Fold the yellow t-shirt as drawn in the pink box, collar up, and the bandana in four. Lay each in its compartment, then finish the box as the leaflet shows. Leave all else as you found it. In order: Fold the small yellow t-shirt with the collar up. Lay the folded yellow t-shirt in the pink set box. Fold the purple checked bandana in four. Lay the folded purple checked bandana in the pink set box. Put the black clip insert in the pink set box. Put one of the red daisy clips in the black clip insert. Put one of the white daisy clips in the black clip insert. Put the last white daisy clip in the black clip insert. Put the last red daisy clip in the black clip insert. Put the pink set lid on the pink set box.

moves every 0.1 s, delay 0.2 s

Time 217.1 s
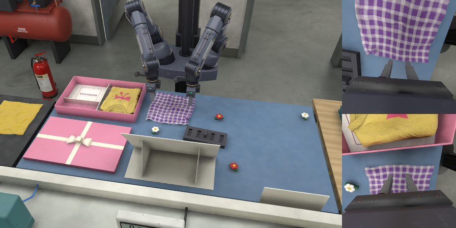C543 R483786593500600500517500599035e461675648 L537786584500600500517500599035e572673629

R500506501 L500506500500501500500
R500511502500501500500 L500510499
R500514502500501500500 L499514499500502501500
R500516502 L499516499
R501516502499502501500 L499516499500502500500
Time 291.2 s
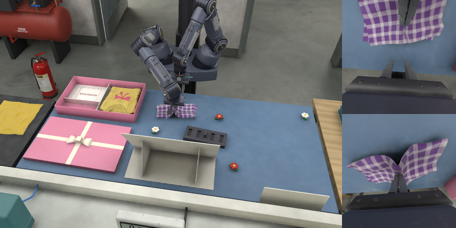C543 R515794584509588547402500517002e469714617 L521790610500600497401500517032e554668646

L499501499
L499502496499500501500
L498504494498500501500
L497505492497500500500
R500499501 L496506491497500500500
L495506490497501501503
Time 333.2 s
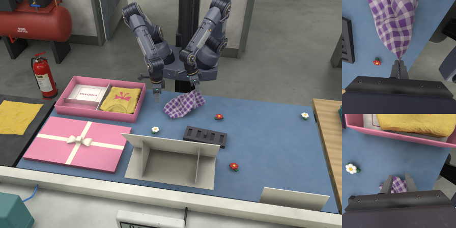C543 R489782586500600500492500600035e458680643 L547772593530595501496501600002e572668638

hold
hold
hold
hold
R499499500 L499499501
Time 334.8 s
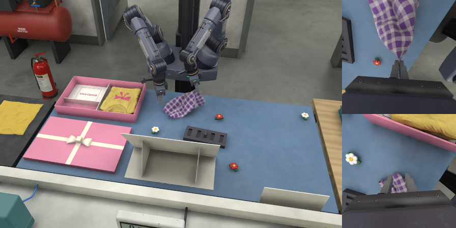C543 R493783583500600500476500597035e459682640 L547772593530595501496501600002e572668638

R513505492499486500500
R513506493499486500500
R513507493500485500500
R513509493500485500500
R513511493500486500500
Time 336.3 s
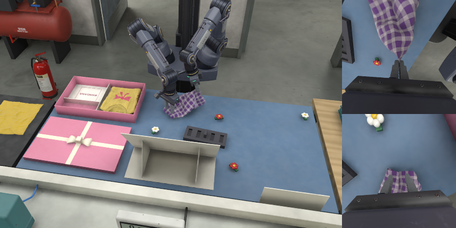C543 R506793574501600500430500571035e465694628 L547772593530595501496501600002e572668638

R503509500503500496500
R502510502
R501510501501500499500
R500507501
hold
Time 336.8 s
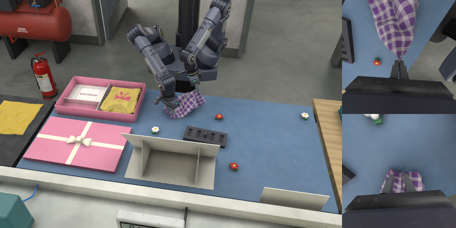C543 R508797573509599508430500571029e463701624 L547772593530595501496501600002e572668638

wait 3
R500500501
R500501501
R500502501
R500503501
R500502501
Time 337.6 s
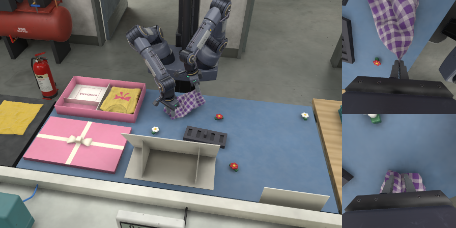C543 R508799573509599508430500571029e463702623 L547772593530595501496501600002e572668638

R500502501500500500492
R501502501
R501502501
R500503502
R500502502
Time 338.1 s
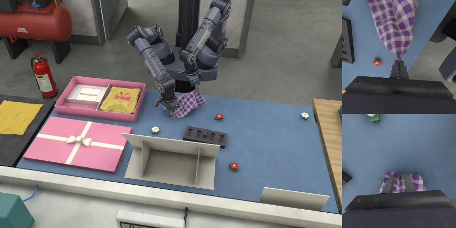C543 R508800573509599508430500571028e463703623 L547772593530595501496501600002e572668638

R499502502500500501503
R500502502500500501497
hold
R500502502501500500500
hold
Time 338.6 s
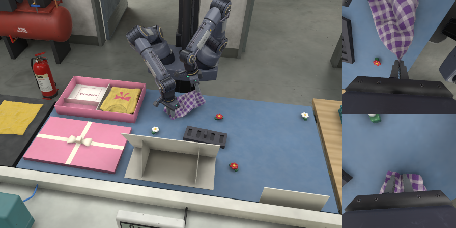C543 R509800573509599508430501571021e463702623 L547772593530595501496501600002e572668638

R499502502501500500494
hold
R499502502500500500494
R499502502500500500494
R499502502501500501495
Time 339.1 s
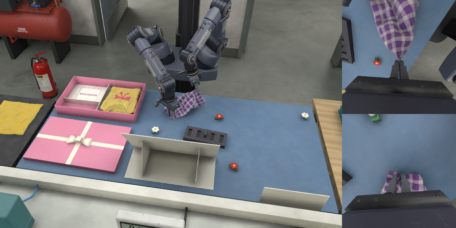C543 R509800573509599508430501571006e463703623 L547772593530595501496501600002e572668638

hold
R500501501
R500502501500500500500
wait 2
R497498502500502500500 L500498501500499501500
R495494503500504501500 L500496501500498501500
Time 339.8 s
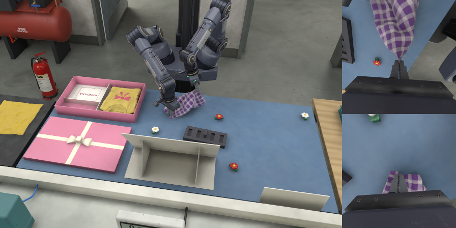C543 R509800573509599508430500571002e463703623 L547772593530595501496501600002e572668638

R492488504499506502500 L501494502499497502500
R490483504499508502500 L501492504499497503500
R488481506499509503500 L501492505499497503500
R488481506499509503500 L500492504500497503500
R489480507499509503500 L500492504500497504500
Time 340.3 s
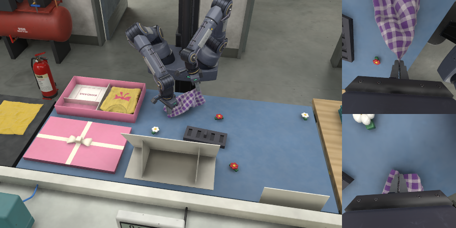C543 R506796574507600507436500577002e462698626 L548770594527596501492501600002e574667640

R489480507499510502500 L501492504500497504500
R490481508499510502500 L501493504499498504500
R490482509499509502500 L501494504500499503500
R491482510499509502500 L501494505500500503500
R491481511499509501500 L501494506500501503500
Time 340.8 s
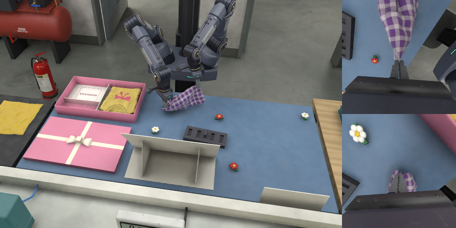C543 R500787577504600504450499586002e460690633 L548767595521598502487501599002e579665643

R492482513499509501500 L500494506499502504500
R491482515500509501500 L500494505499502504500
R492482516500509501500 L501494505499502504500
R492482517499509501500 L501494506500502504500
R493484518499509502500 L502495506500503503500
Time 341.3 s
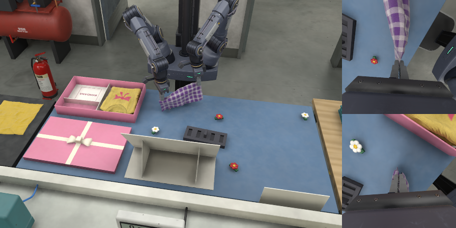C543 R495778583502600502464499593002e458682641 L548764598515599500489501599002e584663647

R494485518500509502500 L502496507499503503500
R495486519500509501500 L502496507499503503500
R496486520500509500500 L501497506500503503500
R496488519500508500500 L501498506501503503500
R497490519500509501500 L501499507500504502500
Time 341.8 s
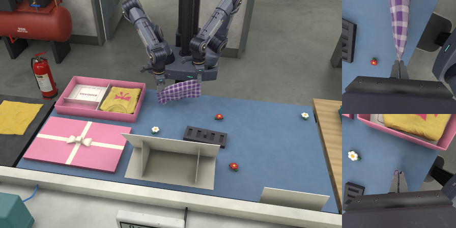C543 R492770592500600501480500598002e457674651 L549762600508600499494502600002e589662651

R498492520500509501500 L502499507500504502500
R498493521500509501500 L502499507500504502500
R498493521500508500500 L502499507501505502500
R499493522500509500500 L501499507501506502500
R500494523500509500500 L501499507500506502500
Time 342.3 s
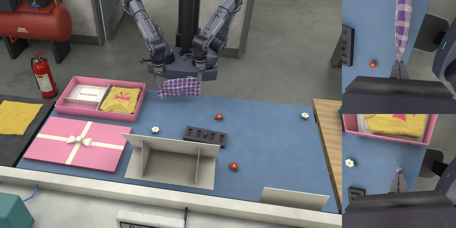C543 R491765601500600500495500600002e456669661 L549761603504600499500501600002e592662654

R501494524500508500500 L501500507500506501500
R502495524500508500500 L502500507500506501500
R502496523500508500500 L501499507500507501500
R502498518501506500500 L501499506500506501500
R501499513500504500500 L501499505500504501500
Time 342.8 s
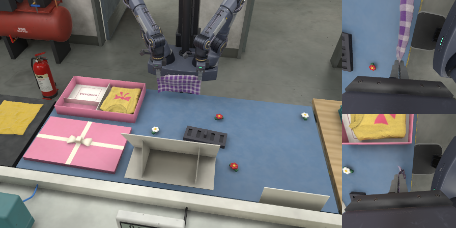C543 R491762613500600500510500600002e455665671 L550761606501600500511500599002e594662656

R501500508500503500500
hold
hold
R500499501
hold
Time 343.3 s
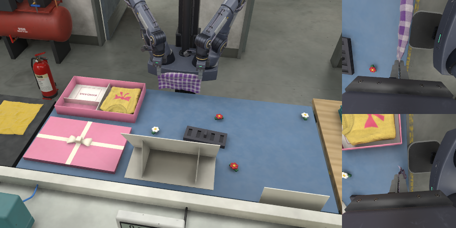C543 R491762618500600500517500599002e454664676 L550761608500600500517500599002e596662658

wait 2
R500500501 L500501501
R500504501 L500504501
R500508501 L500509501
R500513500 L501514500
R500516499 L501518500
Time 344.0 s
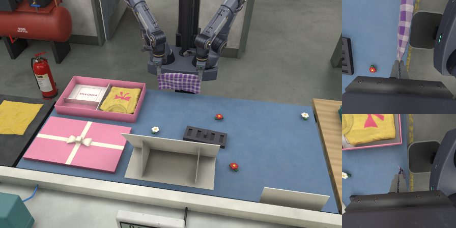C543 R491763619500600500517500599002e454664675 L550762608500600500517500599002e595662657

R500517499 L500518500
R500515498 L499516499501500499500
R499513496501500500500 L499514496
R498511491 L498511491501500500500
R497510486502500500500 L498509486502500500500
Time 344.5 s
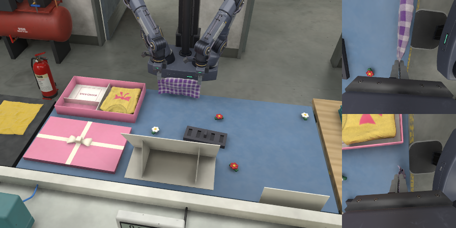C543 R491771617500600500517500599002e455665670 L550771607501600501517499599002e592663652

R497508482503500500500 L497508482503500499500
R497509481504500500500 L497509481504501499500
R497509482505500499500 L497510482505501499500
R497510484505500499500 L497509484505500499500
R497510485506500499500 L497510484506500499500
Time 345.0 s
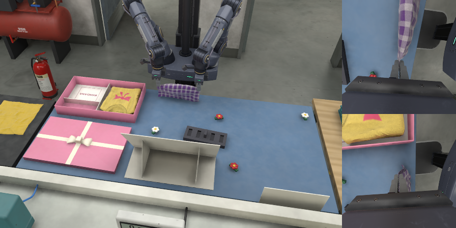C543 R490776609501600506517494598002e456669660 L548776599501600506517494598002e586666642

R497511485506500499500 L497510484506500499500
R497511484507500499500 L498511484507500499500
R497511485507500499500 L497511485507500499500
R497511485507500499500 L497512485507500499500
R498511486507500499500 L497512486507500499500
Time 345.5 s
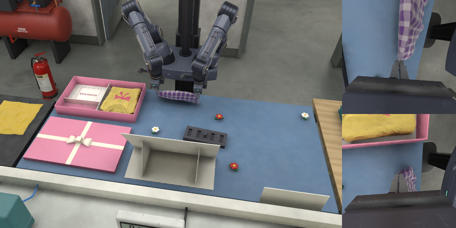C543 R488782601503598517516482597002e456677648 L547782590503598518517482597002e581672630

R497512486508500499500 L498512486507500499500
R497513486508500498500 L498512486508500498500e486522478
R497513486508500498500 L498512486508500498500
R498512486508500499500 L497512486508500499500
R498512486508500499500 L498512486508500499500
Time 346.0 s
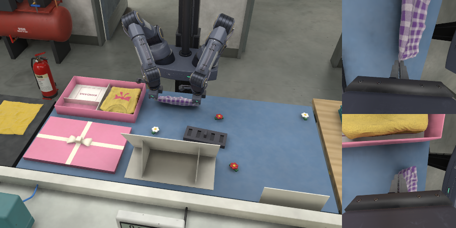C543 R487788593505595531516469594002e457688635 L546788582506595531516468593002e576683618

R498512485508500499500 L498512486508500499500
R497512486508500499500 L497512485508500498500
R497511486508500499500 L497511486508500498500
R498511487508500498500 L498511487508500499500
R498508489506500499500 L499508490506500499500
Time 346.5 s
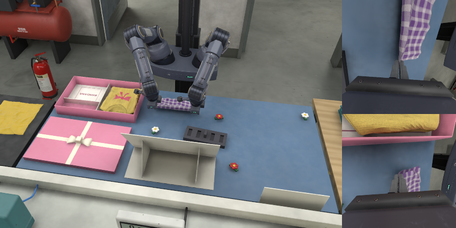C543 R486795585507589544515455588002e459701625 L544795575508589545515455588002e570696608

R499506493504500499500 L499506493504500499500
R499502497 L499502497
hold
L500500501500500500500
hold
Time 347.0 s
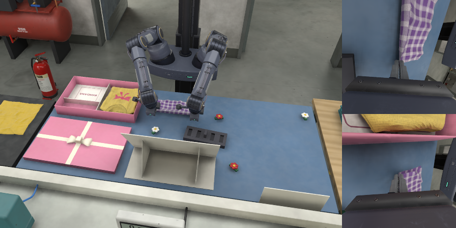C543 R485798580509585552514448584002e462713619 L543798570509585552515447584002e567708602

hold
R500499501500500500516 L500499501500500500516
hold
hold
hold
hold
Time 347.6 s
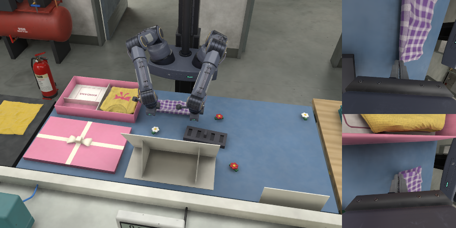C543 R485798580509585551514448584004e462713619 L543798570509585552515447584002e567709602

hold
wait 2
R499498495 L500497494
R497495488500501501503 L499494488499499500503
R496488484499500501500 L499487484498499500500
R495481484496498500506 L500480483495498500506
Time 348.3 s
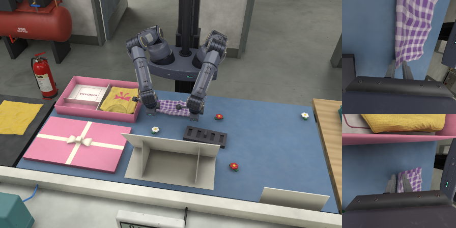C543 R485798580509585551514448584018e462713618 L543798569509585552515447584018e566709601

R496474488490494499500 L501474486490495499500
R496471491486491498500 L501471490486491498507
R498477496487489497500 L501477498486489498500
R499487499491489496500 L501486504487488498508
R501493501494488496500 L501493510489487497500
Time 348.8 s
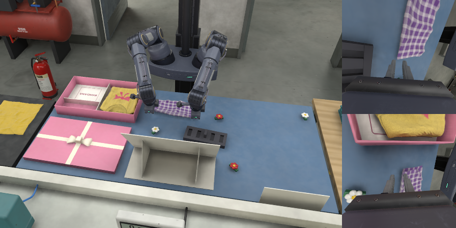C543 R482788572507591542508458590024e463708620 L543788562507591542508458590018e567703604

R503494502494486496500 L501494514490486497500
R503494503495485496500 L502494519491485497500
R504495503495485496500 L502494522492484498500
R504495503495484495500 L502495524492484498500
R505496503496483495500 L501496525492484498500
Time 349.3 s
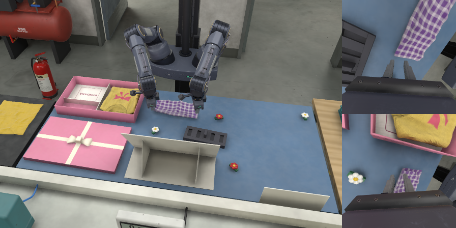C543 R483783572505595531484470594024e460701625 L544783566504597524484477596026e571687614

R505496503497483496500 L501496527493483498500
R506497503497483496500 L501497527494482498500
R507497504497483496500 L501497526494482499500
R507498504498483495500 L500498526494482499500
R507498504498483496500 L499498524495482500500
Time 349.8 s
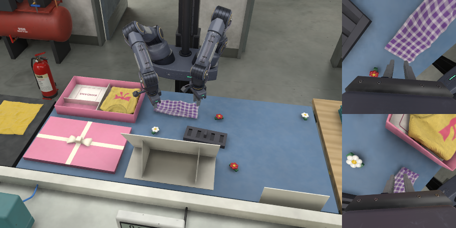C543 R485782573504596526455478587024e458698627 L544782579502599512455490589026e573675627

R507499504498483496500 L498499521496483500500
R510500504499482496500 L497499520496482500500
R511500505499482495500 L495500521496481500500e491491517
R514501506499481495500 L492501521496480500500
R515501507499481495500 L489501522496480500500
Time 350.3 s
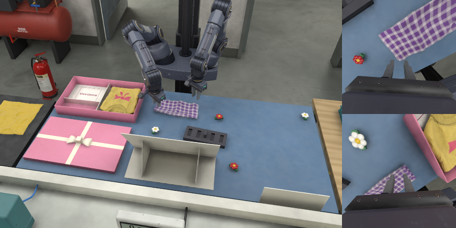C543 R489781575504597524429485569024e457697628 L544781590500600503429498571026e573668637

R519502508499481495500 L487502521497480501500
R519502507499482495500 L486502519498481501500
R521503508499483496500 L484503517498483501500
R522504509500485496500 L481504516498485501500
R523504510500488497500 L480505512498488501500
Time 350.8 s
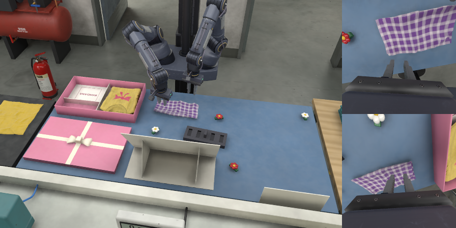C543 R498782578504597524410493542024e458698627 L538782600499600497409501542026e567665646

R523506511500490497500 L478507510499490500500
R525509512501492498500 L475511508499492500500
R524510512503494498500 L475514507499493501500
R521509510503496498500 L478513506500495501500
R515506508502498498500 L484510504500497501500
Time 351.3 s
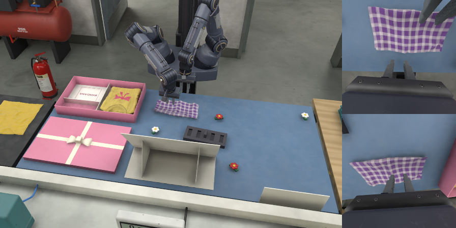C543 R509785582504597525402498522024e462699625 L527786606500600494402501522026e556666649

R510504505501499499500 L490505503
hold
L500500501
hold
hold
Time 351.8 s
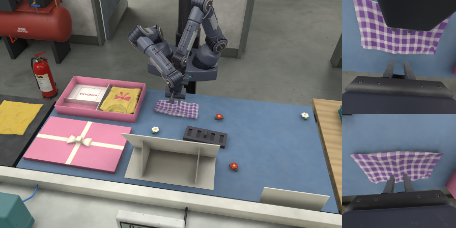C543 R516789586505596529402500517024e465702623 L520790608499600494401500517026e549668648

R500501502
R501504504
R502507506
R503509506500499500500
R502511505
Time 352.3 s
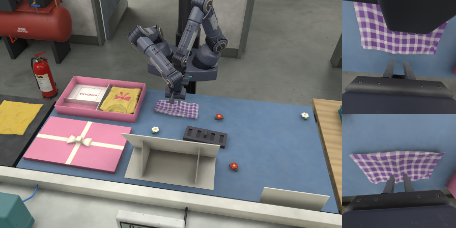C543 R516790586505596529402500518024e465702623 L520790608499600494401500517026e549668648

R502512505
R501512504
R501511503
R501510502
R501507502
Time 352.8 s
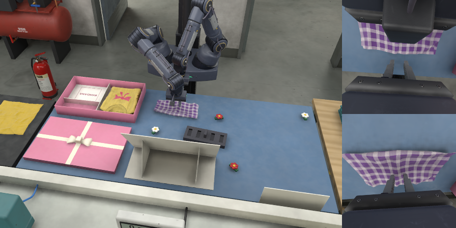C543 R517796588505596529401500517024e465704622 L520790608499600494401500517026e549668648

hold
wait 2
R500500501
R500501501
R500502502
R501503502
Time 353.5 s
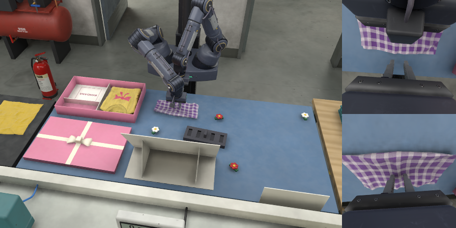C543 R517799589505596529401500517024e466706621 L520790608499600494401500517026e549668648

R501503502
R500503502
R500502502500500500497
R500503502
hold
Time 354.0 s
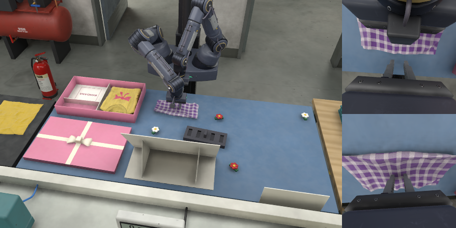C543 R517800589505596529401500517024e466706621 L520790608499600494401500517026e549668648

hold
R500502502501500500495
hold
hold
hold
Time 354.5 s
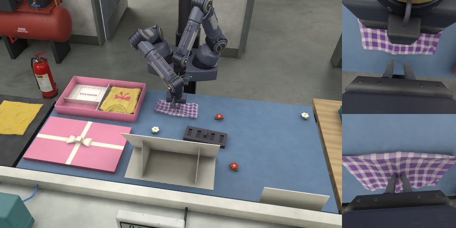C543 R517800589505596529401500517017e466706621 L520790608499600494401500517026e549669648

R500502501500500500495
hold
hold
hold
R500503502500500500494
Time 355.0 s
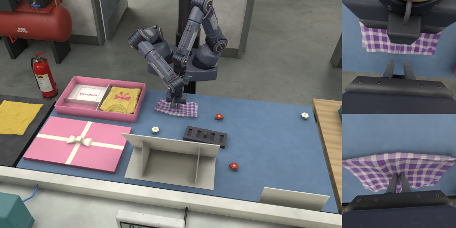C543 R517800589505595529401500517013e466706621 L520790608499600494401500517026e549669648

R500502502500500500494
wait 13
R500503502
hold
R500502501
hold
hold
R500502502
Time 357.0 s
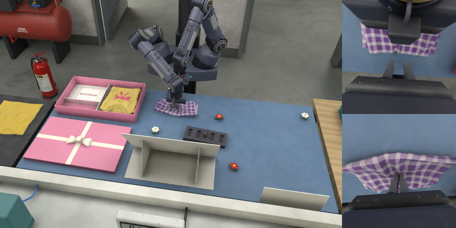C543 R517800589505596529401500517005e466706621 L520790608499600494401500517026e549668648

hold
hold
hold
hold
hold
hold
R500503502
hold
R500502502
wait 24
R500502502502500500500
R500500501504500500500 L500500500
R500499500506500499500 L500502499
R500497500507500499495 L500503499
R499495500508500499500 L500503499
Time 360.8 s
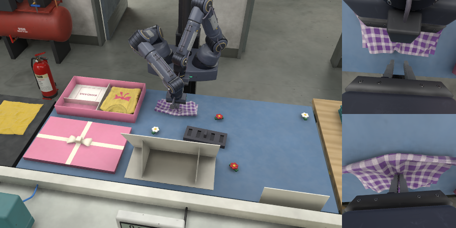C543 R517800589505594532401500517004e466707620 L520791608499600494401500517026e549669648

R500494499508500498500 L501502499
R500494499509500498500 L501503499
R500493499509500498500 L501503499
R500494499509500499500 L500503499501500500500
R500494499508500499500 L500503499
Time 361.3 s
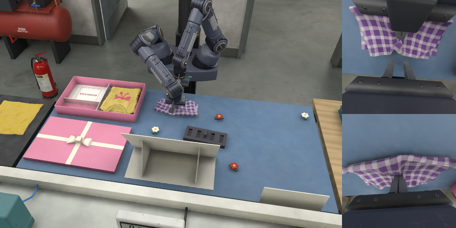C543 R517798588508589546401500517002e467713618 L520792607499600494401500517026e548669647

R500495499508500499500 L500503500
R500494500508500499500 L500503500
R500495500506500499500 L501502500
R500497500504500499500 L501501500
hold
